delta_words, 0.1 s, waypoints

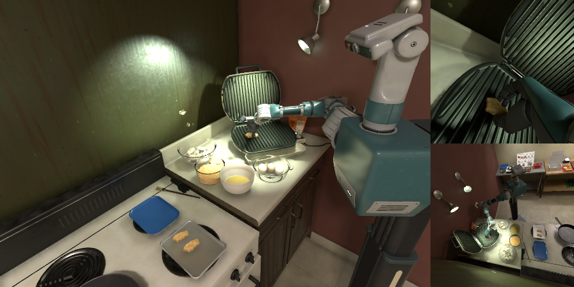R 165 614 1187, -2 99 15, -21 -16 96, 21, tips 15 28 125, 24 64 126, 6 64 126, -10 41 62, -21 40 56. Base. Camera 714, -4 49 87, 100 7 0

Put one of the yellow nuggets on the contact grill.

R down 6 away 1 tipleft 1 close 15t500505499i500497499m500497499r500500501l500500501 B500500500
